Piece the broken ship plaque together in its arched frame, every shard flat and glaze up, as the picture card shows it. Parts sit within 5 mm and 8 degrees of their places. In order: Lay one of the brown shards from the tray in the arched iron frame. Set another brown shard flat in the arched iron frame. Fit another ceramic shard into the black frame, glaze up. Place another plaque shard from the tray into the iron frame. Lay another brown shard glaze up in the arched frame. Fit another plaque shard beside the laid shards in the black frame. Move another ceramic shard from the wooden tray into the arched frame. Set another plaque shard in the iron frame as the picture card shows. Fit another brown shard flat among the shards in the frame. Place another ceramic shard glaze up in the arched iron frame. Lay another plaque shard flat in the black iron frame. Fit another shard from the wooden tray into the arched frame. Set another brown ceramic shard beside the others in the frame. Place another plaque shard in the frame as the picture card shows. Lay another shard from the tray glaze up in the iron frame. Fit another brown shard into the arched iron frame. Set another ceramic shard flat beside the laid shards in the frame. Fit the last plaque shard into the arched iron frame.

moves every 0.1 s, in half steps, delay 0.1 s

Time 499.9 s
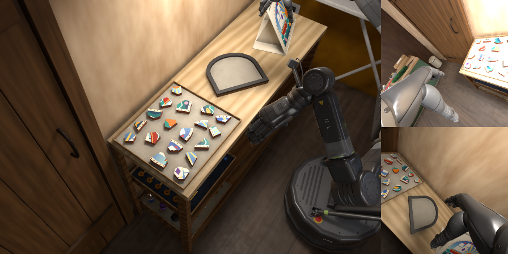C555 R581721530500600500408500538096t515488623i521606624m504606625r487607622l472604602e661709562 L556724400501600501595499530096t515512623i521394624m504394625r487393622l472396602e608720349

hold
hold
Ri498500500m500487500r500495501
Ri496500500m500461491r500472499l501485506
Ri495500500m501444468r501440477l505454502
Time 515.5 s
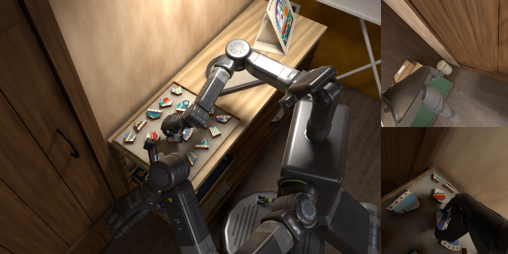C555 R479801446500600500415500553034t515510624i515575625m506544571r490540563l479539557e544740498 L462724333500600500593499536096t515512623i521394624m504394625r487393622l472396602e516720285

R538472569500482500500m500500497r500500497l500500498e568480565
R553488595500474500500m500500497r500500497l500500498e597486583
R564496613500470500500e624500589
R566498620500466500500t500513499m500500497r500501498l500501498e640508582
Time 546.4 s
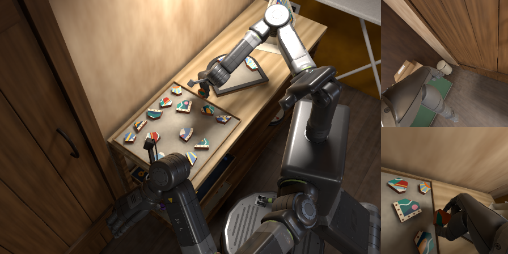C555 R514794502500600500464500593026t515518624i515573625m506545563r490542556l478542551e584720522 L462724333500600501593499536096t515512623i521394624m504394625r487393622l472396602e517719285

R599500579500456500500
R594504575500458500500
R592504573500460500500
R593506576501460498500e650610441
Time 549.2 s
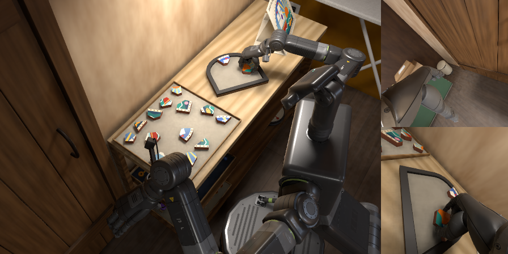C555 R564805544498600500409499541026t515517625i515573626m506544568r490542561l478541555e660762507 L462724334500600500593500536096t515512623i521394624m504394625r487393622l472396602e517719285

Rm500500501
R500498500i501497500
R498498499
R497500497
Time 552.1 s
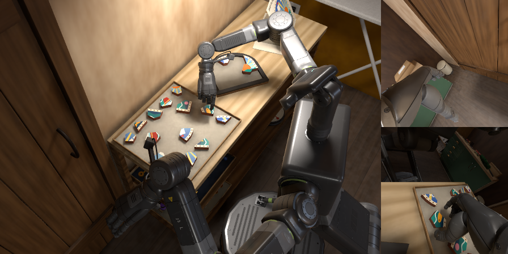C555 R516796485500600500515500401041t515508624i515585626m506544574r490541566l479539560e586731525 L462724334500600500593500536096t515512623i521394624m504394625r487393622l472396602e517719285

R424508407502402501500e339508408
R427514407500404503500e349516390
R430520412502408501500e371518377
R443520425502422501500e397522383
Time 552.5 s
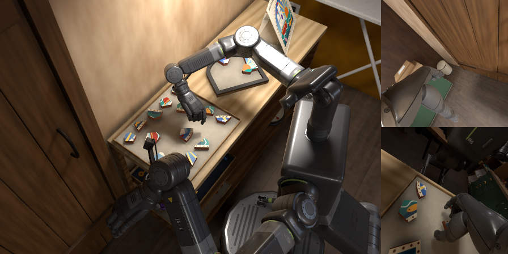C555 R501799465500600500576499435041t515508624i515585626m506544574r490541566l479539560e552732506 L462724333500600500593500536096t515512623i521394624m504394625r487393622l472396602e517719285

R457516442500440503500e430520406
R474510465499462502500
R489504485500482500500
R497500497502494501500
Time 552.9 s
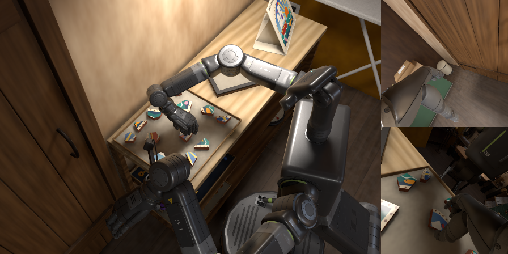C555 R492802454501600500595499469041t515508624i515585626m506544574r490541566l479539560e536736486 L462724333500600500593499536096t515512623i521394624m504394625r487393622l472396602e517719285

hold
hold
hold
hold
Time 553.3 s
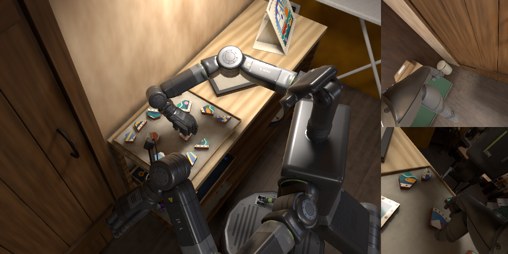C555 R492803454500600500595500470041t515508624i515585626m506544574r490541566l479539560e535736484 L462724333500600500593500536096t515512623i521394624m504394625r487393622l472396602e517719285

hold
R503498503
hold
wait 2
R504510501t500505500i500496500
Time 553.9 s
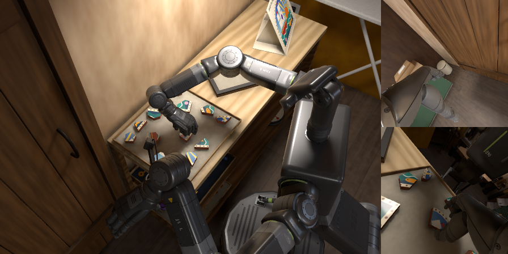C555 R492803454500600500595500470041t515508624i515585626m506544574r490541566l479539560e535736484 L462724333500600500593499536096t515512623i521394624m504394625r487393622l472396602e517719285

R504522501
R503524503t500505500i500496500
R502516501t500504500i500496500
R503508500t500504500i500495500
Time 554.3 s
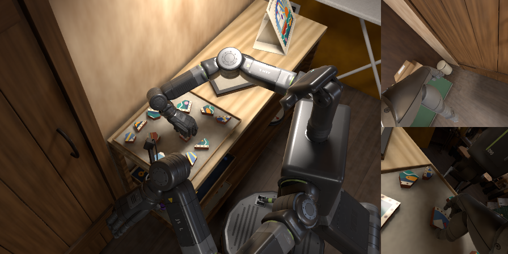C555 R492806454500600500595500470035t515512624i515581626m506544574r490541566l479539560e535738484 L462724333500600500593499536096t515512623i521394624m504394625r487393622l472396602e517719285

Ri500495500
Rt500504500i500494500
Rt501500500i500498499
Rt500505500i500495499m500500499r500500499l500500499
Rt501509499i501491498m500500497r500500497l500500497
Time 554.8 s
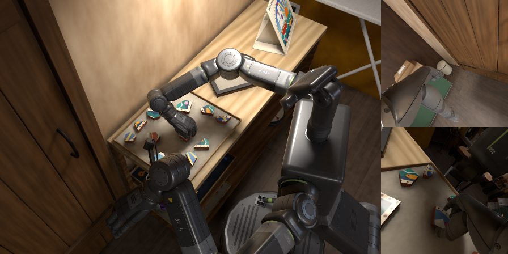C555 R492808454500600500595500470030t515515624i515576626m506544574r490541566l479539560e535739484 L462724333500600500593500536096t515512623i521394624m504394625r487393622l472396602e517719285

Rt500512499i501489499
Rm500500497r500500497l501500497
R502492501t500512498i501488498m500500497r500500497l501500498
R502482501m500500497l500500498
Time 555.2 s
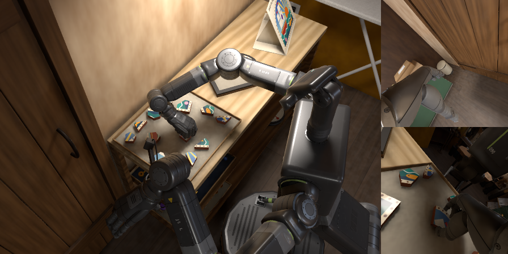C555 R492808454500600500595500470028t515517624i515576625m506544571r490540563l479540557e535739484 L462724333500600500593499536096t515512623i521394624m504394625r487393622l472396602e517719285

R503460503m500500497r500500497l500500498e502476501
R505444504499504502500e506466508
R510442516499516502500t501512498m500500497r500501497l500501498e516468524
R517454533500530500500e527478542
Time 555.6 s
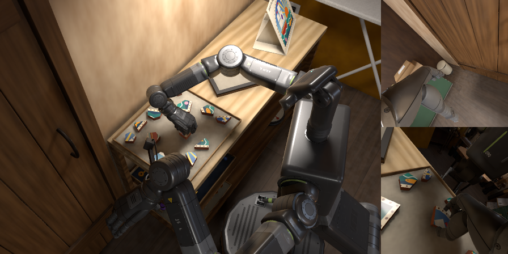C555 R492801454500600500595501469028t515516624i515575625m506544567r490540559l479540554e536734485 L462724333500600500593499536096t515512623i521394624m504394625r487393622l472396602e517719285

R525472558498554499500m500500497r500501498l500501498e548484567
R532488580498576499500e573492591
R539494596500590500500e596494603
R544498600500594500500m500501499r499501499l500501499e610496599
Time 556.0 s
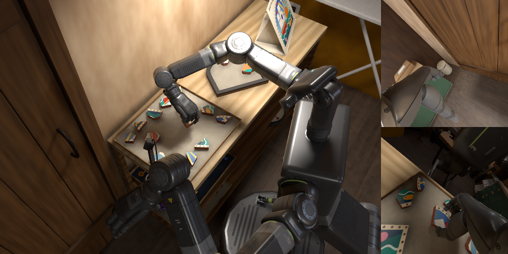C555 R496794465500600500577500436028t515516624i515575625m506544564r490541557l478541552e546731499 L462724333500600501593499536096t515512623i521394624m504394625r487393622l472396602e517718285

R545498599499596502500e619494588
R545498599499598502500
R544498600500598500500
R541496600498596499500e626502547
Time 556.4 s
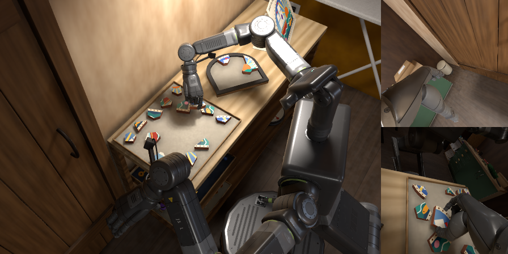C555 R505795487499600500516500401028t515516624i515575625m506545563r490542556l478542551e571730519 L462724333500600500593499536096t515512623i521394624m504394625r487393622l472396602e517719285

R541496600500598500500e628504535
R542498599500598500500e623508526
R543498597500596500500e617522513
R542498599500596500500
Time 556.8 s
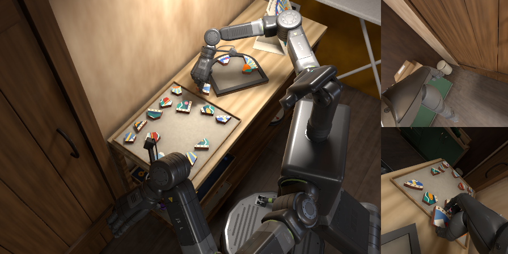C555 R513795508500600500447500415028t515516624i515575625m506545563r490542556l478542551e598731528 L462724334500600500593499536096t515512623i521394624m504394625r487393622l472396602e517719285

R544502600500598500500
R540502597500598500500
R540508595500596500500
R539512591500592500500
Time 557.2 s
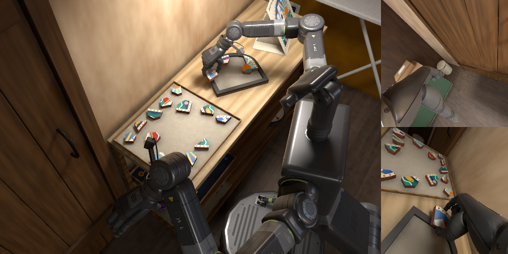C555 R522795530500600500404500471028t515516624i515575625m506545563r490542556l478542551e620738528 L462724334500600500593500536096t515512623i521394624m504394625r487393622l472396602e517719285

R533512578501578498500
R523510562501562498500
R514506539501538498500
R507502519501520498500
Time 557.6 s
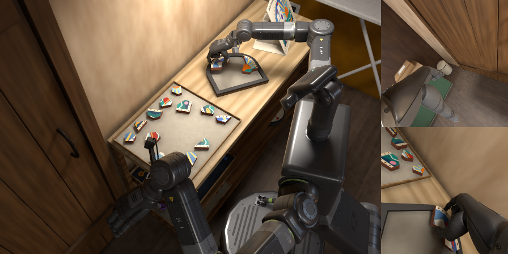C555 R528798547499600499404500528028t515516624i515575625m506545563r490542556l478542551e628742526 L462724334500600500593500536096t515512623i521394624m504394625r487393622l472396602e517719285

R503498505
hold
hold
hold
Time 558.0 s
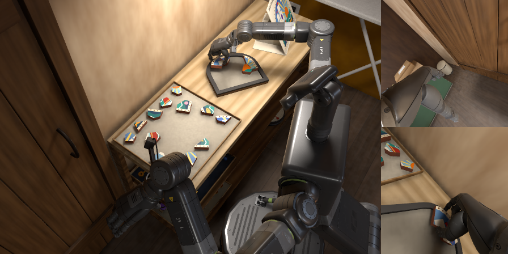C555 R529799549500600500407500536028t515516624i515575625m506545563r490542556l478542551e629742526 L462724334500600500593500536096t515512623i521394624m504394625r487393622l472396602e517719285

hold
R498498496
hold
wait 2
R501508498499500502500t501509499i501491499r500501499
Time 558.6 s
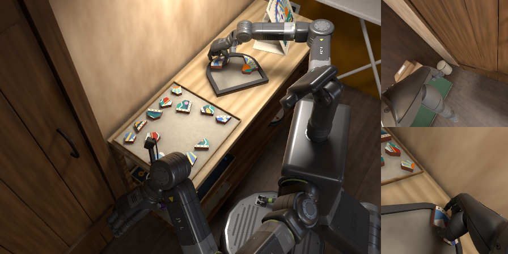C555 R529799549500600500407500536028t515516624i515575625m506545563r490542556l478542551e628742526 L462724334500600500593500536096t515512623i521394624m504394625r487393622l472396602e517719285

R502518501t501507499i501493499r500501500
R502520501t500506500i501494500m500500501l500500501
R500514500t500505500i501495500m500500502r500500502l501499502
R499510502t500505500i500496500m500500503r500499502
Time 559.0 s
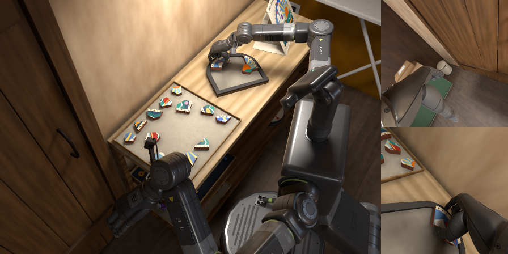C555 R529802549499600499407500536029t515516624i515576625m506545563r490543556l478542551e628742527 L462724334500600500593500536096t515512623i521394624m504394625r487393622l472396602e517719285

R499508504t500504499m500499503r500499503l501499502
R499504504m500499503l500499502
R499502504r500500502
R500498503m500500502l500499502
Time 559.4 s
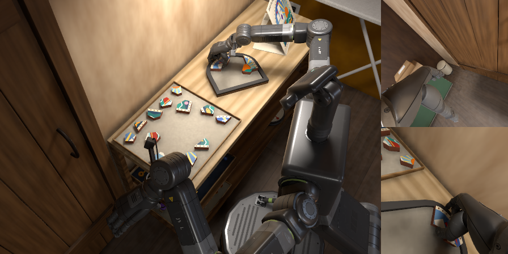C555 R529805550499600499407500536029t515516624i515576626m506544567r490542559l478541554e627742527 L462724334500600500593500536096t515512623i521394624m504394625r487393622l472396602e517719285

Ri500496499r500499502
Rt500503500l501500501
Rm500500501
Ri501498500
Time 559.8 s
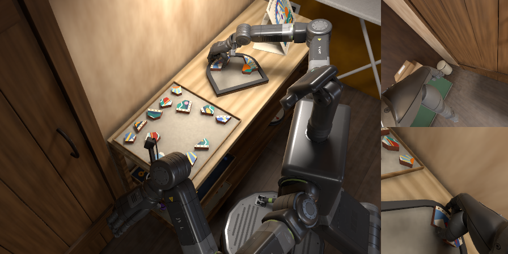C555 R529805551499600499407500536029t515516624i515576625m506544569r490541561l478540556e627742527 L462724334500600500593500536096t515512623i521394624m504394625r487393622l472396602e517719285

Rt500501500i500499500l499500500
Rt500500499i500501500m500500499
R501492498t500499500i500501500
R501488498t500498500i500502500
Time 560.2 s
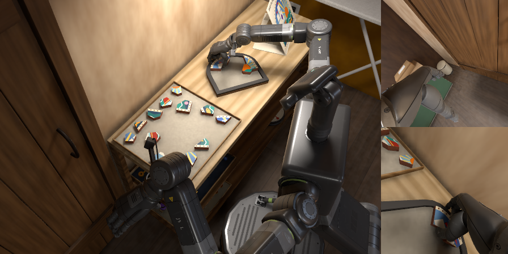C555 R529805551499600499407500536030t515515624i515576625m506544569r490541562l478540556e627742527 L462724334500600500593500536096t515512623i521394624m504394625r487393622l472396602e517719285

R500476497t500497500i500503500l501500500
R498466490i500505500m500500502r500500501l501500501
R493464468500494500500m500500504r500500502l501500502
R485470443500490500500m500500504
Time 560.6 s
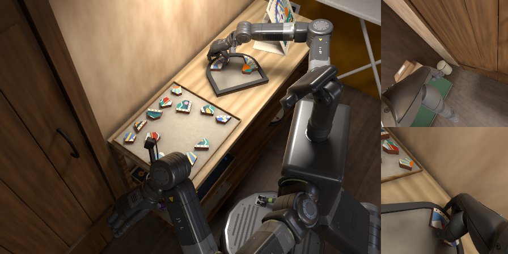C555 R528800550499600499407500536035t514512624i515580625m506544569r490541562l478540556e628742527 L462724334500600500593500536096t515512623i521394624m504394625r487393622l472396602e517719285

R479480414500484500500m500500503r500500502l500500502
R471490389500480500500m500500502r500500502
R467498375500476500500r500500502
R467500372500476500500t500500501m500500501l501500501e461482509
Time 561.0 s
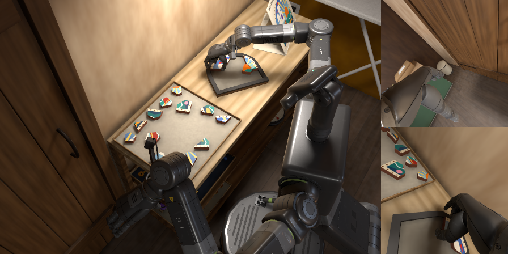C555 R524796533499600499403499526036t515511624i515582625m506543573r490541564l478540558e626741527 L462724334500600500593500536096t515512623i521394624m504394625r487393622l472396602e517719285

R467498369500476500500e451474511
R467498369500476500500e439472506
R468498371498476499500e430474506
R468498371498476499500e419472502
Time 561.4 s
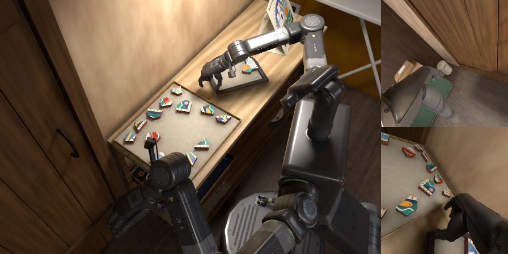C555 R518796506499600500400499508037t515511625i515582625m506543574r490541566l479540559e616736528 L462724334500600500593500536096t515512623i521394624m504394625r487393622l472396602e517719285

R468498371500476500500e408470498
R467498372500476500500
R468498371499476502500
R468498371499474502500
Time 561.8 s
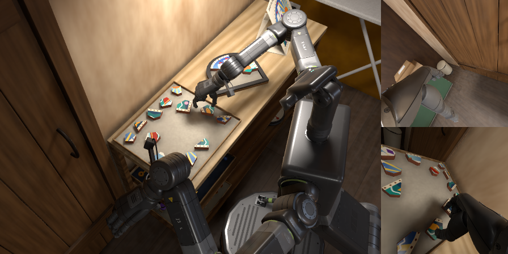C555 R511796478500600500400500490036t515511625i515582625m506543574r490541566l479540559e597730527 L462724333500600500593500536096t515512623i521394624m504394625r487393622l472396602e517719285

R469504373500476500500e386484464
R467508372500476500500e383486453
R470514372499476502500e386496442
R472518379499478502500e396506437
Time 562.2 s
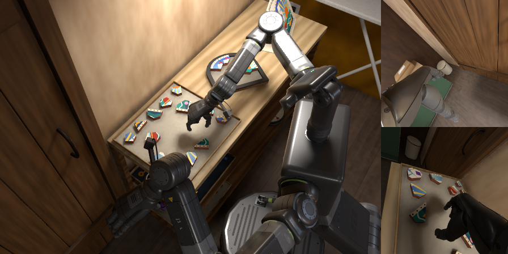C555 R504798450500600500404500472036t515511625i515582625m506543574r490541566l479540559e572727519 L462724333500600500593500536096t515512623i521394624m504394625r487393622l472396602e517719285

R476518398499482502500e413512439
R482518422500486500500e435510450
R489510454499490502500e462512468
R496502480
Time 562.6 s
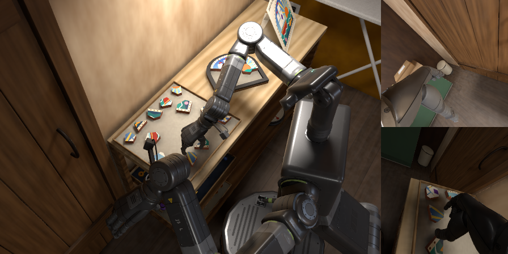C555 R499802428501600500409501459036t515511625i515582625m506543574r490541566l479540559e553728506 L462724333500600500593499536096t515512623i521394624m504394625r487393622l472396602e517719285

R501500496499498502500
hold
hold
hold
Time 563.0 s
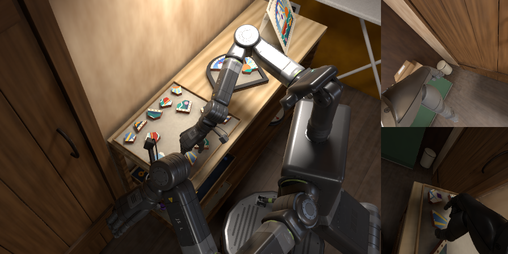C555 R498803425500600500410500457036t515511625i515582625m506543574r490541566l479540559e551729505 L462724333500600500593500536096t515512623i521394624m504394625r487393622l472396602e517719285

hold
hold
R505498504
hold
hold
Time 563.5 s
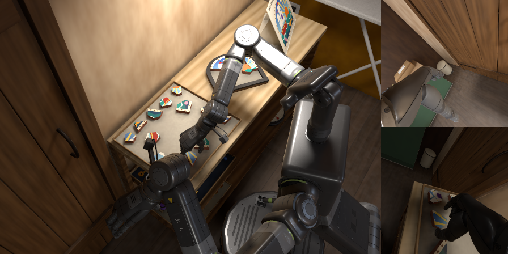C555 R498803425500600500410500457036t515511625i515582625m506543574r490541566l479540559e551729505 L462724333500600500593499536096t515512623i521394624m504394625r487393622l472396602e517719285

hold
R502504501t500504500i500495500
R502510501
R503516503i500495500
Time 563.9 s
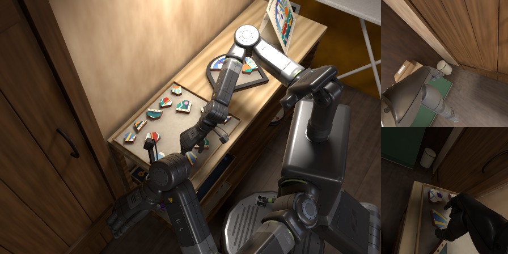C555 R498803425500600500410500457033t515513625i515580625m506543574r490541566l479540559e551730505 L462724333500600500593499536096t515512623i521394624m504394625r487393622l472396602e517719285

R503516503500498500500t500504500i500495500
R503516503t500504500i500495500
R503514500t500504500i500494500
R503508500t500505500i500494500
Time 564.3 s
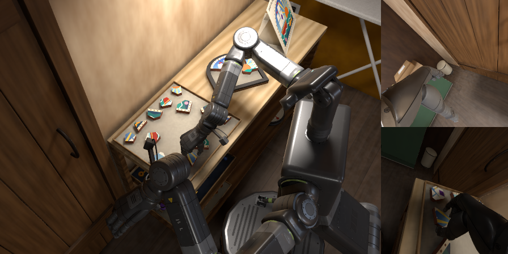C555 R499807425500600500410500456026t515518625i515574626m506543574r490541566l479540559e551732505 L462724333500600500593499536096t515512623i521394624m504394625r487393622l472396602e517719285

Rt500505500i500494500
Rt500505500i500494500
Rt500502499i500498499
Rt501506498i501494498m500500499r500500499
